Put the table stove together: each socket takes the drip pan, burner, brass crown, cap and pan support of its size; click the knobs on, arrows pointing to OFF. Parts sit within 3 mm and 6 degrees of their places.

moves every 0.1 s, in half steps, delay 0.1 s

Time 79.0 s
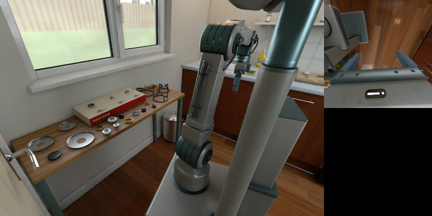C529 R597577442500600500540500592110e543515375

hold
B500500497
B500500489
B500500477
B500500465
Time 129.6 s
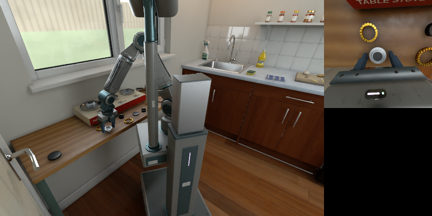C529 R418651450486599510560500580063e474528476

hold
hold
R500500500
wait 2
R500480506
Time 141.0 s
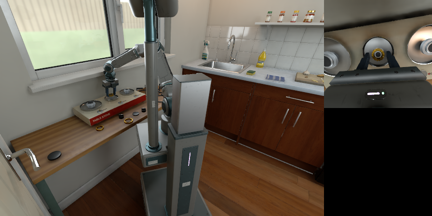C529 R402629531486598512568501574050e490538509

R506468492500504500500
R521464473500514500500
R536474453500526500524e526460457
R553496432500536500500
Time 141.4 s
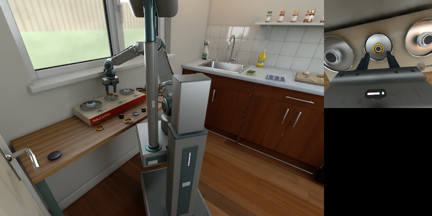C529 R407623525487598513575501566050e494532503

R563516416498544500500
R568524409498548498500
R570526409498548498500
R570528409498548498500
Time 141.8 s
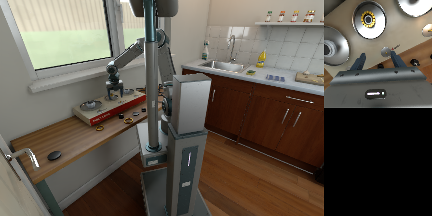C529 R421627507493598516593500536074e498522485

R570530409500548500500
R568536411500548500500
R565540415498546498500e506488456
R557544422498542498500
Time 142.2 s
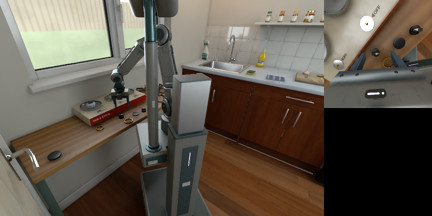C529 R436635487500598518600500501074e500517471

R551544434498536500500
R536532451498526500500
R523518471498516500500
R511508486
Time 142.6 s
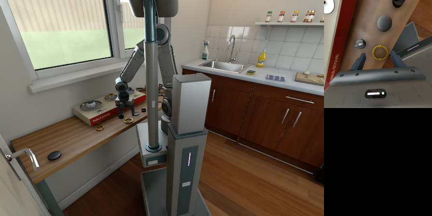C529 R445642477503598517598500481074e499517467

hold
hold
hold
R498516498
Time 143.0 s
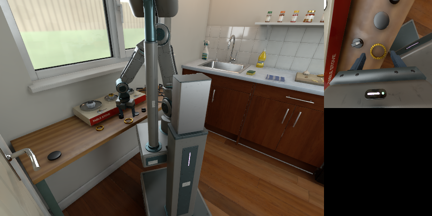C529 R445642476503598517598500480074e499517467

R500534498
R500542498
R500540498
R500530498500502500500
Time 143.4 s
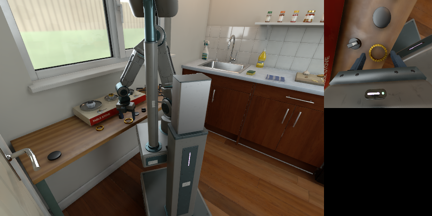C529 R445650476503599517598500480074e492520473

R500520500
R500508500500500500500
R500502500
R500500500500500500476
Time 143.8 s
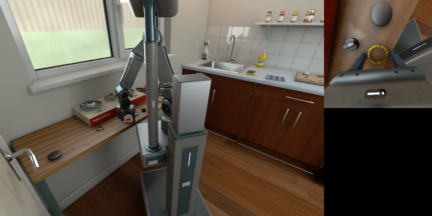C529 R445653476504599517598500480074e489521475

hold
hold
hold
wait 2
R498482502500498500500
